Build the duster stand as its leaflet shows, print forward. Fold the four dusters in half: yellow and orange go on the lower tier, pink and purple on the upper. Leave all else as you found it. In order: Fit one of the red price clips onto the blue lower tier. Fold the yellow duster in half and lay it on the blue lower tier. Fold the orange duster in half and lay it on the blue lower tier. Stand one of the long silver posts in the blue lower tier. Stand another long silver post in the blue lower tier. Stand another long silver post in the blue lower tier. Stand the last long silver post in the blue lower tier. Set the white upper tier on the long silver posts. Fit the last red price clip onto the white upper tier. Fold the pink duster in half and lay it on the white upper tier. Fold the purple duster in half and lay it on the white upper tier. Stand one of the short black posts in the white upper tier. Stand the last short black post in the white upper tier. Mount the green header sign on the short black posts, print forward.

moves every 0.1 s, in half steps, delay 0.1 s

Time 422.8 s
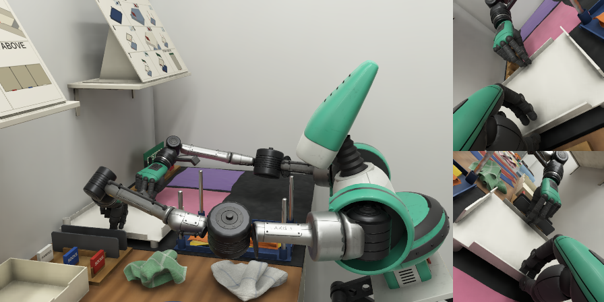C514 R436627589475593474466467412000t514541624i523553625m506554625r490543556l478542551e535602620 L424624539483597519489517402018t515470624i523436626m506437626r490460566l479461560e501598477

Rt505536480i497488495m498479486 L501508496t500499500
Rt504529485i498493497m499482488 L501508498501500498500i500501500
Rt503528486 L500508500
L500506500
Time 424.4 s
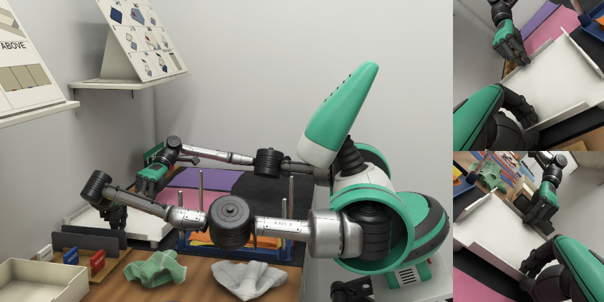C514 R437627589475593474466467412000t514541624i524552625m506554625r490543556l478542551e535603620 L424625539489598519490518402007t515464624i524440626m506445625r490460566l479461560e501596482

Lt500496500i499508499m500501499
Ri497486493m499476483 L501506498t500499500m500502499
Lt502484494i498508497m499509496r500500498l500500498
Lt504469485i497514493m498516491r500500497
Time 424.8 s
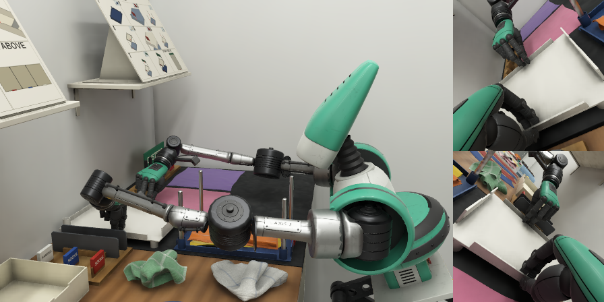C514 R437627589476593474466467412000t514541624i522553625m505554625r490543556l478542551e535603620 L424625539489598519490518402002t515463625i524446626m507445626r490460566l479461560e501596482

Lt506460476i496518490m498521487r500500497l501500497
Lt506462477i496515492r500500497
Lt506462477m495522486r500500497l501499497
Lm497523486r500500497
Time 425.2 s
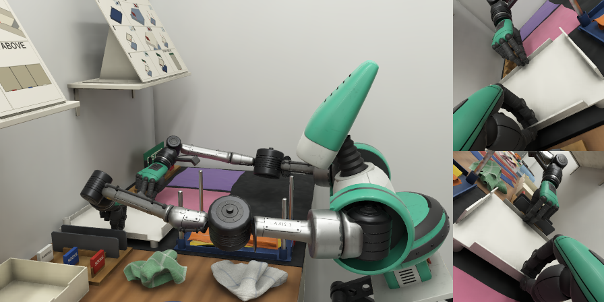C514 R437627589475593474466467412000t513541624i521553625m505554625r490543556l478542551e535603620 L424626538489598519490518402000t514459623i523449624m507446625r490460563l479461557e501596482

Li495514493r500500497l500500498
Lr500500497l500500498
hold
Lt507462477i493513494r500499498l500499498
L501504498
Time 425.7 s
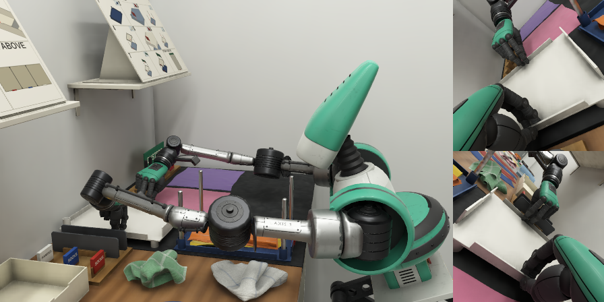C514 R437627589475593474466467412000t513541624i521553625m505554625r490543556l478542551e535603620 L424626538489598519490518402000t515460623i527450624m507447625r490460558l479460553e501596482

R500496500 L501500498
R502494499 L501496498r499499499l500499498
R502490499 L502492499
R502488501 L504488499
R502484501499498502500 L504484499i494514493m497523485r500499499
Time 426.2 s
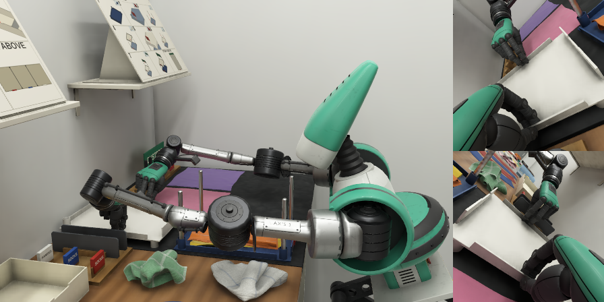C514 R437627589475593474466467412000t513542624i521553625m505554625r490543556l478542551e535602621 L424625538489598518490517402000t515459623i526450624m507446626r490459557l478458551e501596481

R502484499 L505484497500498500500
R504482499 L507482498
R504480499500500500500 L507482498500496500500e498498475
R506478502e499486504 L508478500
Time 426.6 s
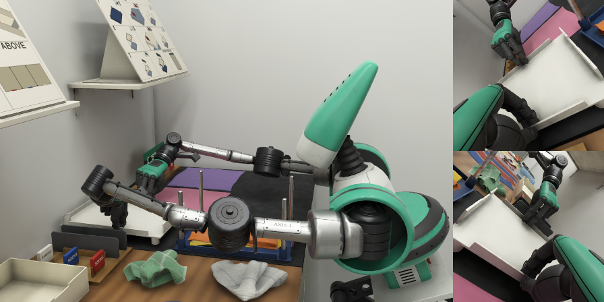C514 R437624589475593474467466412000t513542624i521553625m505554625r490543556l478542551e535601620 L425622538489598518490517402000t514459623i524449624m507446626r490458556l478458551e501596479

R506480502500498500500e500484500 L511478499
R507480504 L512480501502498501500
R507482504499498502500 L512482501500496500500
R505482503 L510484503
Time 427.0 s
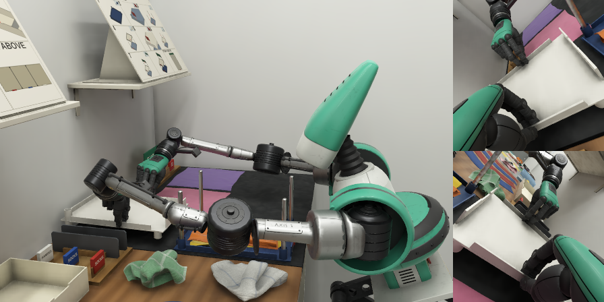C514 R438620589476593473469467411000t513542624i521553625m505554625r490543556l478542551e535598620 L427618538489598518492517402000t514459623i524449624m507446626r490458556l478458551e501596475

R505484503500498500500 L510484501500498500500
R507486504t506538478m499475482 L510486501500498500500
R506488502 L508488500
R506490502 L506492502500498500500
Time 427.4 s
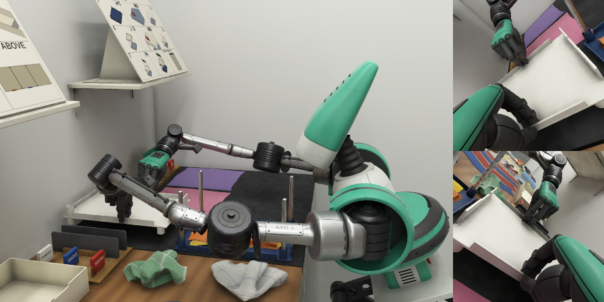C514 R439617590476593473470466411000t513542624i521553625m505554625r490543556l478542551e535597620 L429616539489598518493517402000t514459623i524449624m507446626r490458556l478458551e501596472

L506494502
R502496501 Lt509462477m497524484r500499499
L502496499
hold
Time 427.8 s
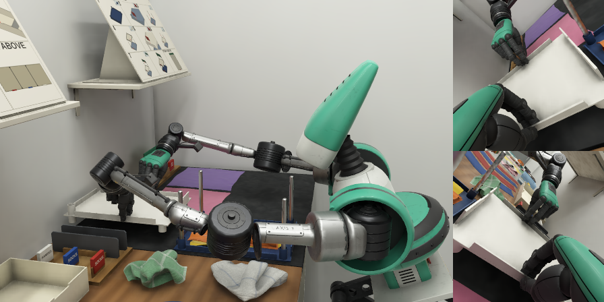C514 R440616590476593473470467411000t513541624i521553625m506554625r490543556l478542551e536597621 L430615539488598518494517402000t514459623i524449624m507446626r490458556l478458551e501596471

R502496501 L500496500499498502500
hold
hold
hold
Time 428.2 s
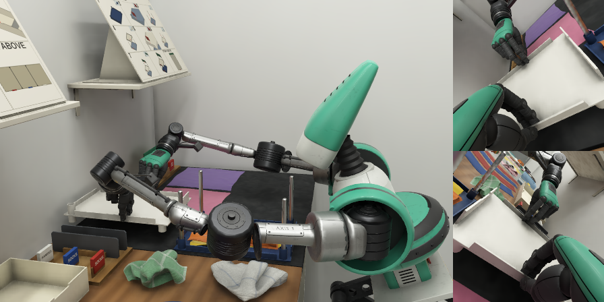C514 R440616590476593473470467411000t513542624i521553625m506554625r490543556l478542551e536597621 L429615539488598518495517402000t515459623i524449624m507446626r490457556l478458550e501596470

hold
L502498499
hold
L502496499
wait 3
R502494501 L502494499
R504492501 L504492499
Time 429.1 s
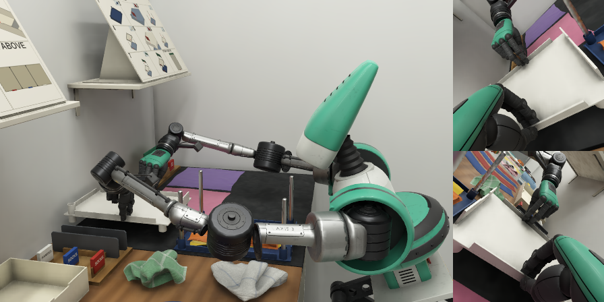C514 R440616590476593473470466411000t513542624i521553625m506554625r490543556l478542551e536597621 L430614539488598518495517402000t515459623i524449624m507446626r490457556l478458550e501596470

R508486502 L508486502
R510482503 L510484503t509462477i496513493m497525483
R512478503 L512478501
R514476502 L512476501
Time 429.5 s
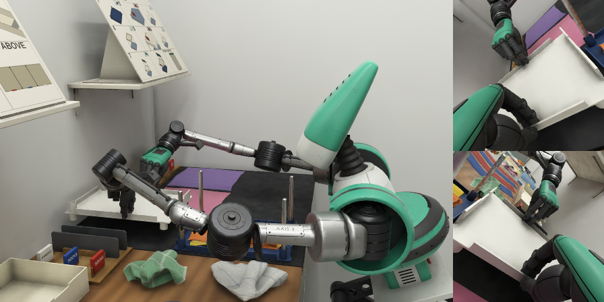C514 R441614591476593473470467411000t513541624i521553625m506554625r490543556l478542551e536597622 L431613539488598518495517402000t515460623i525450624m507446626r490457556l478458550e501596469

R514472502 L514472502
R514468504 L514468502
R512466503 L512466501
R508466502 L508464502
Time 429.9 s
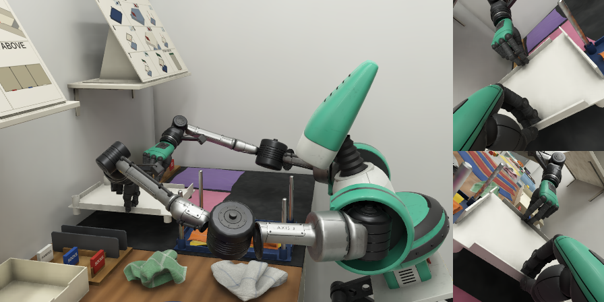C514 R443609591476593473470466411000t513542624i521553625m506554625r490543556l478542551e538595625 L433607540488598518495517402000t515460623i527450624m507447626r490457556l478458550e501594468

R505464503 L504464501
R503462503 L502462501
R504460501 L502462501
R502460501 L502460501
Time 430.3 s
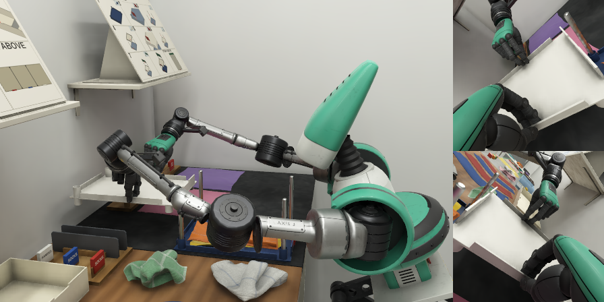C514 R444602592476593473470466411000t513542624i521553625m506554625r490543556l478542551e538592624 L434601540488598518495517402000t515460623i527450624m507446626r490457556l478458550e501590470

R501460502 L502460499
R502460501 L502460499
R504462501501500502500 L502462499
R502466501 L502464499t509461476i493513494m497525482
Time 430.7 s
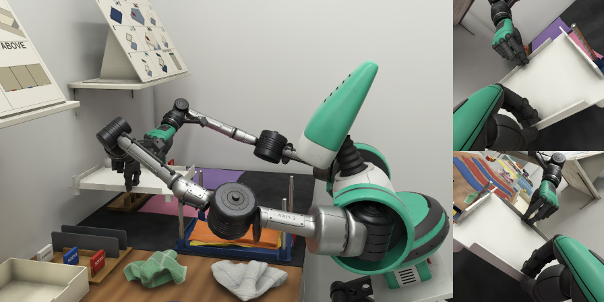C514 R444595592476593473470466411000t513542624i521553625m506554625r490543556l478542551e536587621 L434593540488598518495517402000t515460623i527450624m507446626r490457556l478458550e502585474

R503468503 L504470501
R504472501 L504472499
R509476498 L509476496
R518480496e511496520 L516478494
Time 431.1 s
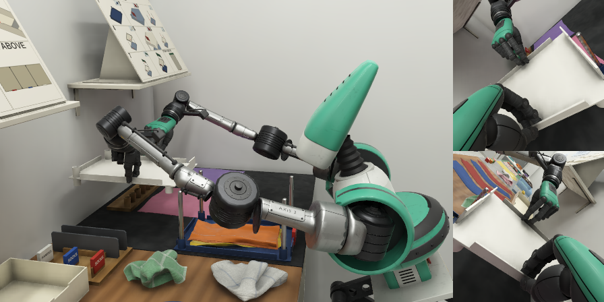C514 R445589592476593473471466410000t513542624i521553625m506554625r490543556l478542551e536583618 L435587540488598518495517402000t516460624i528450624m507447625r490457556l478458550e503581477

R528482495e521504537 L527482493
R535482493e526508544 L536482491t509461476i492514493
R537488491e527512547 L538486489
R537490491 L536490491501500498500e501514457
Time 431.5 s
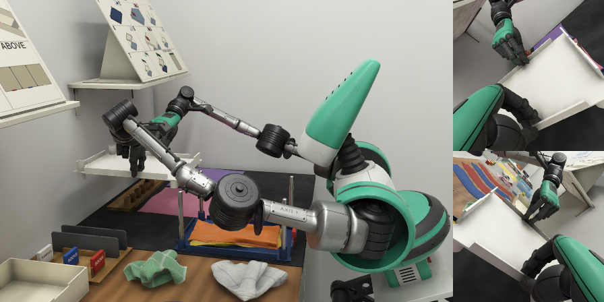C514 R449585591476593473471467410000t513542624i521553625m506554625r490543556l478542551e539583623 L439583539487598517494517402000t516460624i526450624m507447625r490457556l478458550e503581472

R535490493 L534490490e502504461
R536486491 L536486491
R536490491 L536490489
R534492490 L532492488
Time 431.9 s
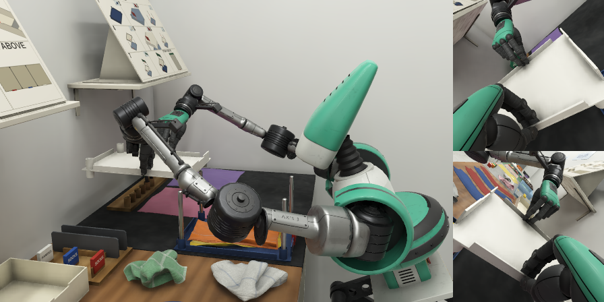C514 R456583589476593473471466410000t513542624i521553625m506554625r490543556l478542551e544585631 L446581538488598518494517402000t515460623i524450624m507447625r490457556l478458550e503583464

R532494488 L530494487
R532494488 L533492486
R535494486 L533492486t511461476i496513493
R535494486 L533492486
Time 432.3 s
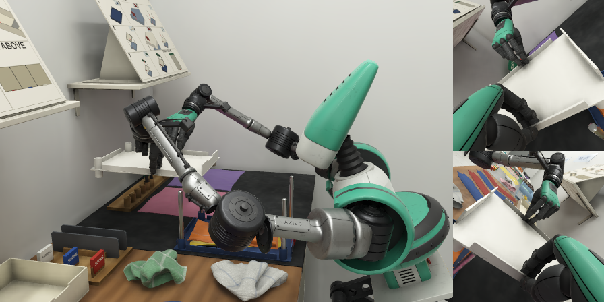C514 R463582587476593473471466410000t513542624i521553625m506554625r490543556l478542551e549587636 L453580535488598518494517402000t515460623i524449625m507446625r490457556l478458550e504586458

R532494488 L533494486
R532496488 L533496486i492513493
R532498488 L531496485
R532498488 L531498485e510502472
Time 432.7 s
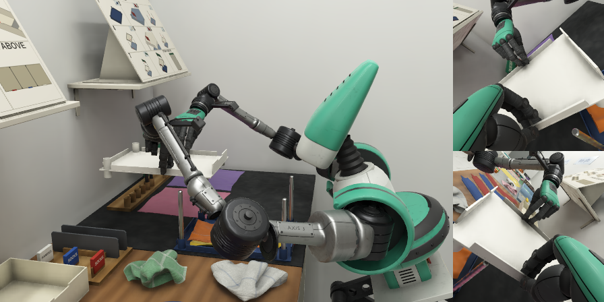C514 R469581584476593473471466410000t513542624i521553625m506554625r490543556l478542551e552589639 L459580533488598518494517402000t516460624i528450624m507447625r490457556l478458550e505587452

R532498488500502500500 L531498485
R532498488 L533498486
R533498486 L531496485
R530498487 L531498485
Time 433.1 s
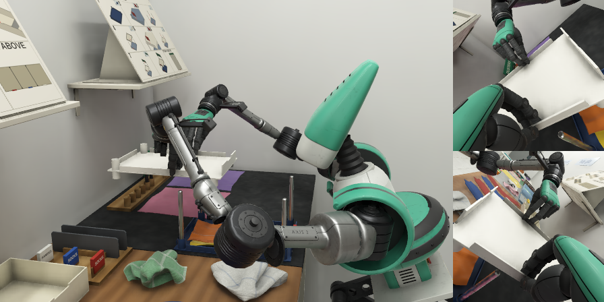C514 R476581581476593473470466411000t513542624i521553625m506554625r490543556l478542551e556590642 L465580530488598518494517402000t516460624i527450624m507447625r490457556l478458550e507588447

R530498487e521498514 L531496484
R532498488 L533496484
R533498486 L531496484i492515493m497526482
R531496485 L531496485e512498478
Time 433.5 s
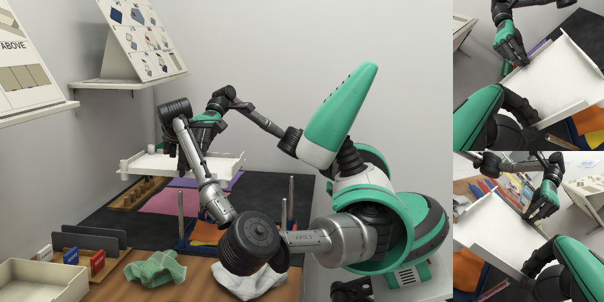C514 R482582579476593473470466411000t513542624i521553625m506554625r490543556l478542551e560590645 L472580527488598518494517402000t516460624i527450624m507447625r490457556l478458550e509590442

R528498487 L528498487e511496480
R525498490 L524498488i496514493e511500480
R521500491 L520498489
R517498492 L515498490
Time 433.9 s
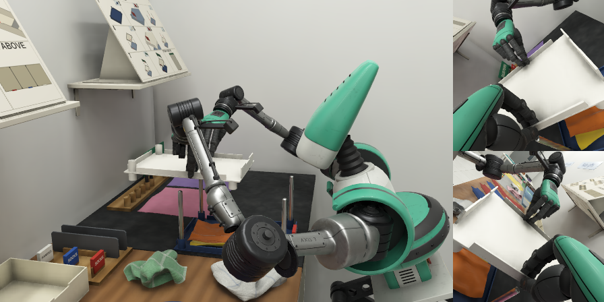C514 R488581576476593473470466411000t513542624i521553625m506554625r490543556l478542551e563590647 L478580525488598518494517402000t515460623i523449625m506447625r490457556l478458550e512590438

R514496495t506537478i499485493m499476483 L512496493
R511496497 L510496494500500500500
Ri498486494
Ri497490496 Li497513493m497526481
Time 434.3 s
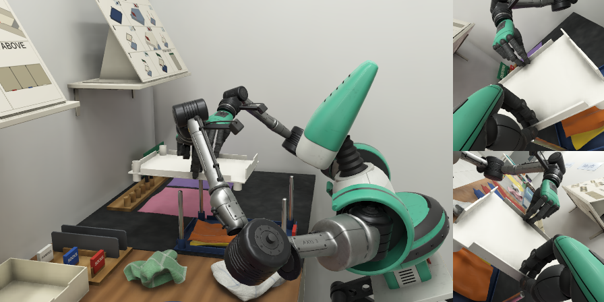C514 R490581575476593473470466411000t514541624i525552625m506554625r490543556l478542551e564591648 L480580523488598518494517402000t515460623i523449625m506446625r490457556l478458550e513591436

hold
hold
R502498501 B499500500
B491500500
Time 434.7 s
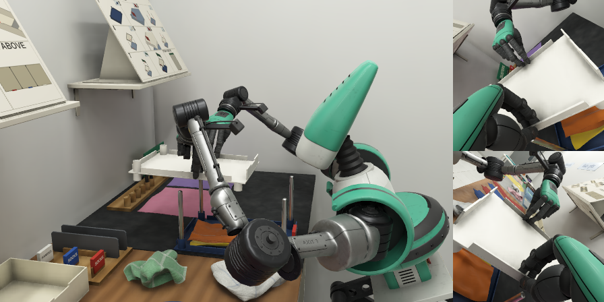C514 R490581575476593473470466411000t514542624i525552625m505554625r490543556l478542551e564591648 L480580523488598518494517402000t515459623i524449624m507446625r490457556l478458550e513591436

B476500500
B460500500
B450500500
B448500500
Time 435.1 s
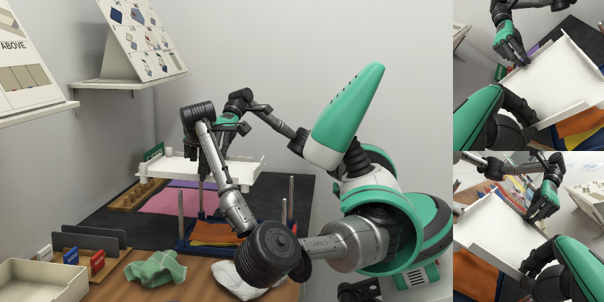C514 R498582573477593473470466411000t514542624i525552625m505554625r490543556l478542551e573591646 L487581521489598517494517402000t515459623i524449624m507446625r490457556l478458550e521591434

L502498499 B455500500
B469500500
B486500500
hold
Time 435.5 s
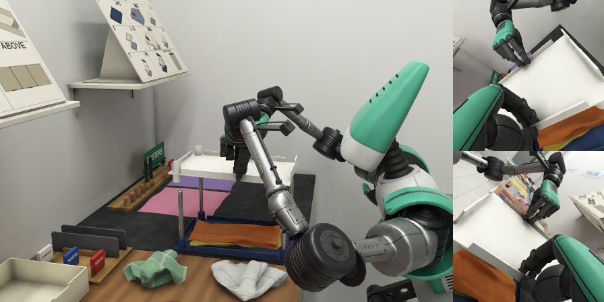C514 R518581568475593473470466411000t514542624i525552625m505554625r490543556l478542551e591591642 L508579517487598518494517402000t515459623i524449624m507446625r490457556l478458550e539591430

hold
hold
hold
hold
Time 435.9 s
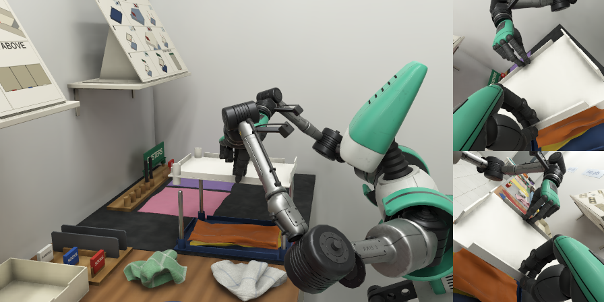C514 R517582569476593473470466411000t514542624i525552625m505554625r490543556l478542551e591591642 L506580517488598518494517402000t515459623i524449624m507446625r490457556l478458550e540591430

hold
hold
hold
hold
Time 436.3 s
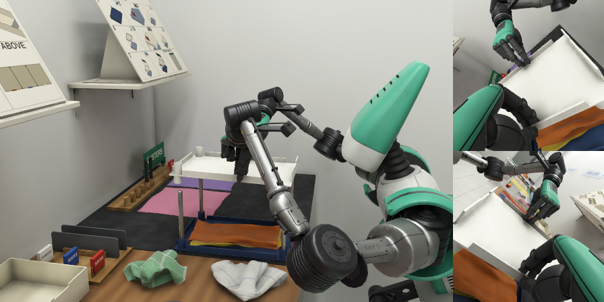C514 R518581568476593473470466411000t514542624i525552625m505554625r490543556l478542551e592591642 L507580517488598518494517402000t515459623i524449624m507446625r490457556l478458550e540591430

hold
R502498501 L502498501
R502500501 L502500501i496512494m497527480
R502502501 L502502501
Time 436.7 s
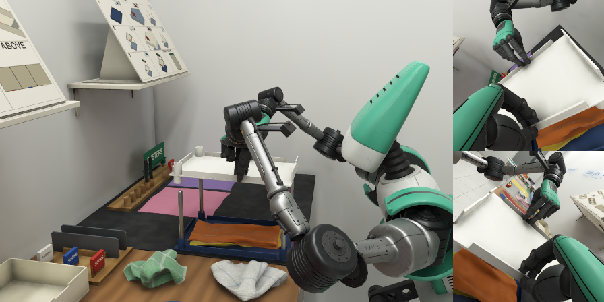C514 R518581568476593473470466411000t514541624i524552625m505554625r490543556l478542551e592591642 L507580517488598518494517402000t515460623i524449624m507446625r490457556l478458550e540591430

R504502499
R504502499500502500500m499475482 L504500499
R506502500 L504500499499498498500
R506504500 L504502499
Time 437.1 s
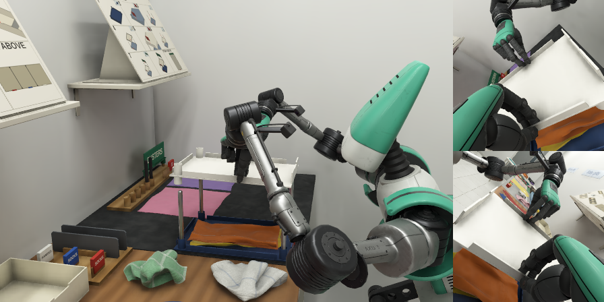C514 R518582568476593473470466411000t514541624i524552625m506554625r490543556l478542551e592591642 L508580517488598518494517402000t515460623i525449624m506447625r490457556l478458550e540591430

R504504501 L504502499
R504504501498500499500 L504502499500500500500
hold
R504500499
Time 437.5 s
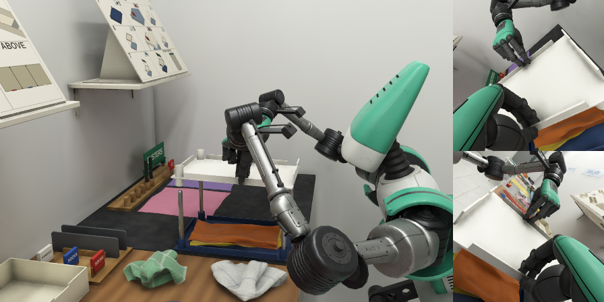C514 R519584568477593472470466411000t514541624i525552625m506554625r490543556l478542551e593592642 L508581517489598517494516402000t515460623i525449624m506446625r490457556l478458550e540591429

L502498499498498499500
R502500501
L502498501
hold
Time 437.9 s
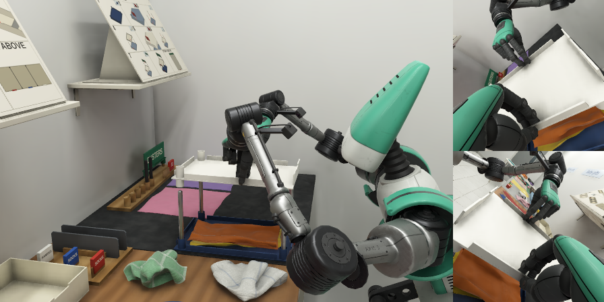C514 R519584568477593472470466411000t514541624i525552625m506554625r490543556l478542551e593592643 L509582517489598516494515401000t515460623i525449624m506446625r490457556l478458550e540591429

hold
R502498499
R502500499 L502500499
Rt506537478
R502502501 L501502498
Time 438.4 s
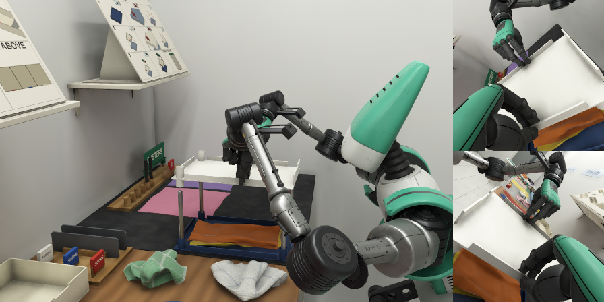C514 R519584568477593472470466411000t514541624i525552625m506554625r490543556l478542551e593592643 L509582517489598516494515401000t515460623i525449624m506447625r490457556l478458550e540591429

R502504501 L501504498
R502506501 L501506498
R500504500 L502504499
R500504500 L502504499
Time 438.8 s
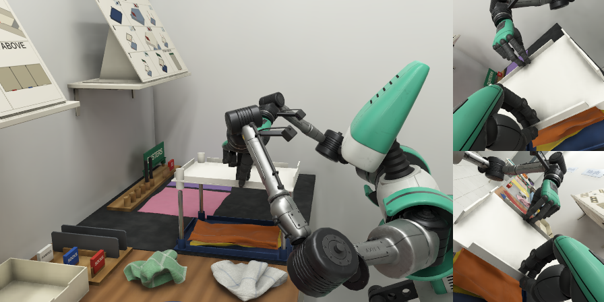C514 R519586568477593472470466411000t514541624i525552625m506554625r490543556l478542551e594593643 L508583517489598516494515401000t515460623i525449624m506446625r490457556l478458550e540592429

R502504501 L501504498
R502506499 L500506500
R502506501 L500506500
R502506501 L501506498
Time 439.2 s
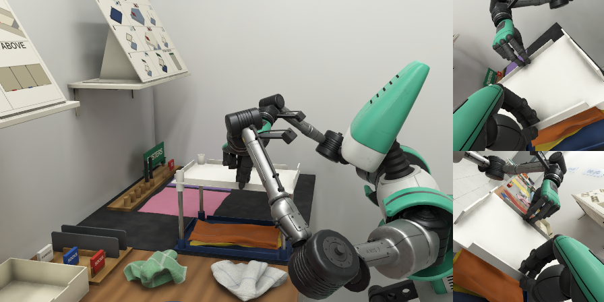C514 R519587568477593472470466411000t514541624i525552625m506554625r490543556l478542551e594593643 L508585517489598516494515401000t515460623i525450624m506447625r490457556l478458550e540593428

R502504499 L502504499
L502502499
R502500501
R500500500 L500500500t511460475m497528479
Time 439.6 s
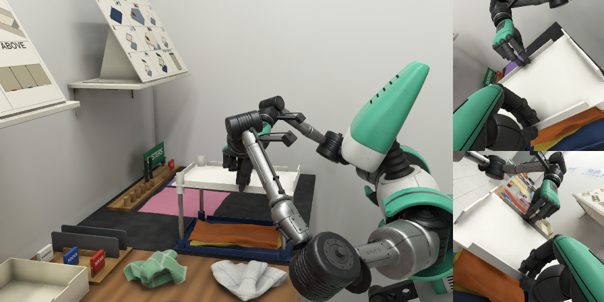C514 R519588568477593472470466411000t514541624i525552625m506554625r490543556l478542551e594594643 L509586517489598516494515401000t515460623i525449624m506447625r490457556l478458550e541593428

hold
hold
L502498499
hold
